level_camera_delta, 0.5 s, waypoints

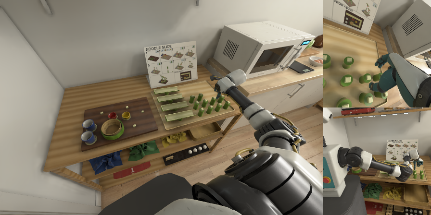R 377 555 615, 0 100 0, 22 0 98, 57, tips 15 11 124, 24 83 126, 7 83 126, -10 40 66, -22 39 59. Base. Head -29 47. Camera 1451, 1 75 66, 100 -1 0

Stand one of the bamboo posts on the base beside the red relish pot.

R552501511500518500501t500500500i500501500m500500500r500500500l500500500
